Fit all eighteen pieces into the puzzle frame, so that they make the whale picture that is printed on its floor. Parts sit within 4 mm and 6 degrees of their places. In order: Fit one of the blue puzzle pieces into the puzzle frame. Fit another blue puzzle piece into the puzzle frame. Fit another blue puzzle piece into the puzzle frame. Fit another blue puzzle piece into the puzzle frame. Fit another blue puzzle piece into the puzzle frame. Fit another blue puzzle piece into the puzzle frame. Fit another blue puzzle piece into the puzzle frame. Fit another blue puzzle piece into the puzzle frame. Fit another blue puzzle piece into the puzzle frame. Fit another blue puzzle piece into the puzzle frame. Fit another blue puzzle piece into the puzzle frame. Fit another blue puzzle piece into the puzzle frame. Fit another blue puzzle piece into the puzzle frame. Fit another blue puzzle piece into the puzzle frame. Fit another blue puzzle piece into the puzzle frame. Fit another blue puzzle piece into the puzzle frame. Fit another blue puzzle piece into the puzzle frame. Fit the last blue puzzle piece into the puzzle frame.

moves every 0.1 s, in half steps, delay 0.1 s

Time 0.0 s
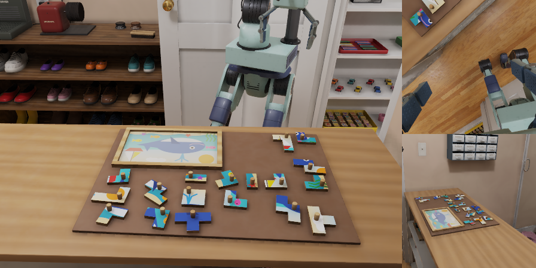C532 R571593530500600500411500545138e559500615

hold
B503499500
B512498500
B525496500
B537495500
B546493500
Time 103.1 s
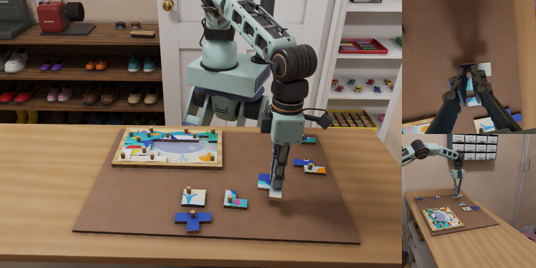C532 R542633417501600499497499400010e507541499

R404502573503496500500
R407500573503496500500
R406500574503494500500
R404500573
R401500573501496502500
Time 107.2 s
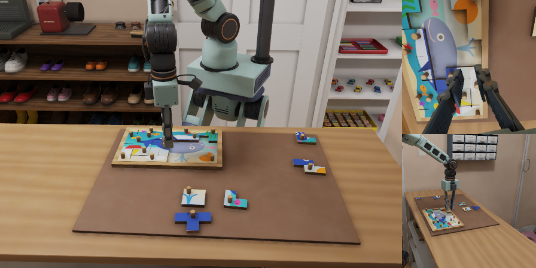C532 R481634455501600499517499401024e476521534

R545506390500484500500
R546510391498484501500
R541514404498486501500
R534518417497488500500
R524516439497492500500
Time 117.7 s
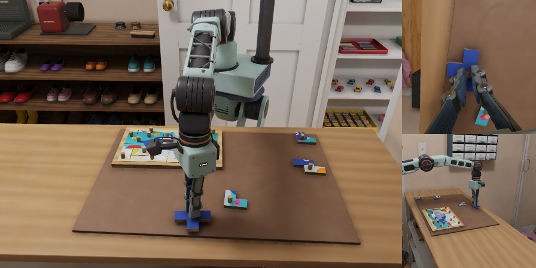C532 R498642399497600498462500593010e509566487

R496456520
R490466540500502500500
R487480561
R484488583502502499500
R480494602502502499500
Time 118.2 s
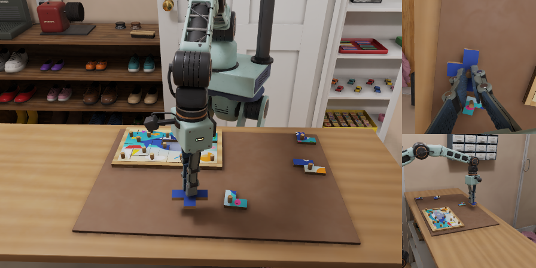C532 R495633412497600498463501593010e506542498

R478502615502502499500e480400578
R477502620503504500500e483414578
R476502622503504500500
R477502620
R476502622503502500500
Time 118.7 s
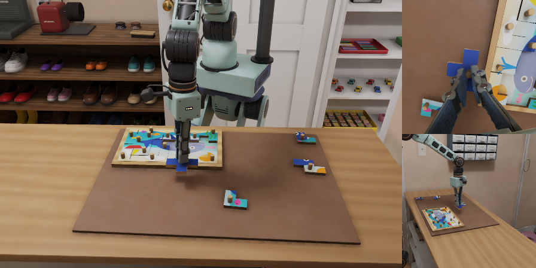C532 R490633440497600497466502594010e504522516

R476502622503504500500
R478502618
R480502602
R485512577504502499500
R493528543
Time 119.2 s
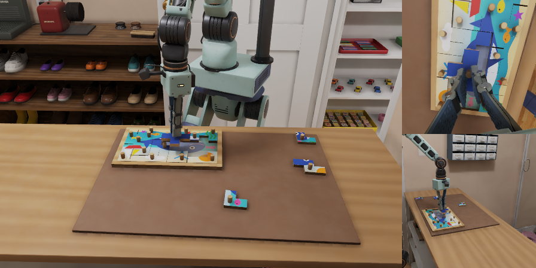C532 R484634471496600497468502595010e505508537

R497534518
R498526504
R498514501
hold
hold
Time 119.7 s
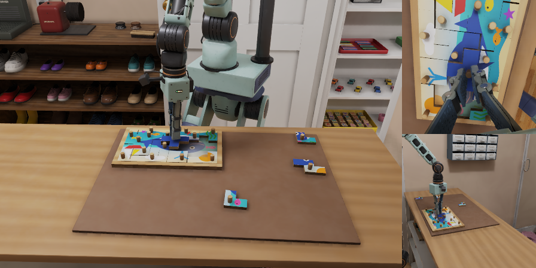C532 R483640475497600499468500595010e504509536

hold
R502502499
R502506499500498500500
R500510500
R500512503
R500512503
R498510501
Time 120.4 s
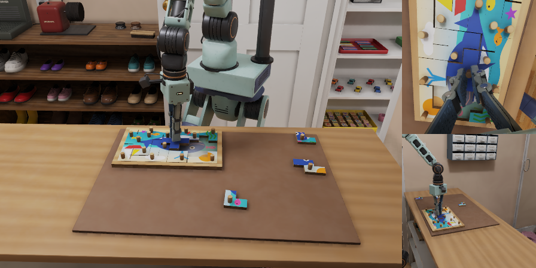C532 R483642475497600499467500595010e503509535

R500506500
R500502500
hold
hold
R500500500500500500514
hold
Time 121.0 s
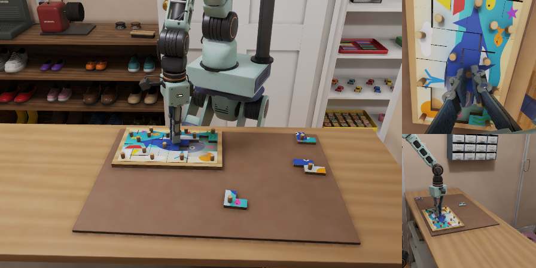C532 R483643475497600499467500595010e503510534

hold
hold
hold
hold
R500490500
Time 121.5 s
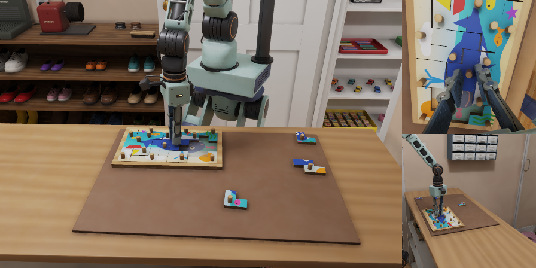C532 R483643475497600499467500595024e503510534

R500472500
R504464499
R515466495
R535474488
R560484480
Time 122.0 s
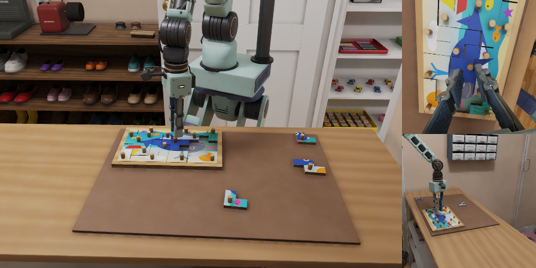C532 R485636474497600498467501595024e505507538

R583492473
R600498469
R607500465500502497500
R606500463
R606500466
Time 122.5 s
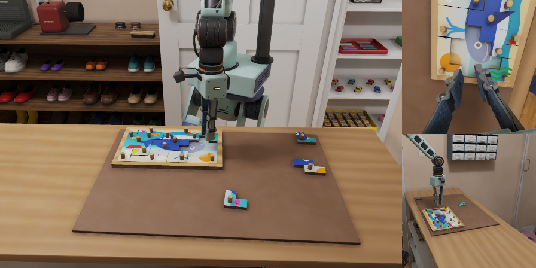C532 R510634466498600499468500595024e512508535

R607500465
R607500465500500497500
R607500465
R607500465
R606500466
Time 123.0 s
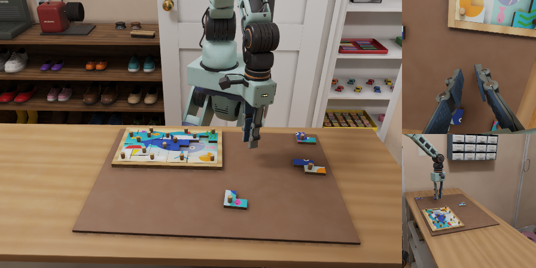C532 R543634455499600500469500595024e524514525

R607504465500502497500e534530463
R605508465
R599512467
R591516471
R573516477497500497500
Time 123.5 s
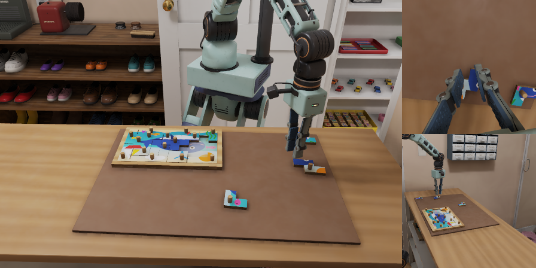C532 R568636446499600500469499595024e533521516

R545514485
R522508492
R507504496
hold
R500500500
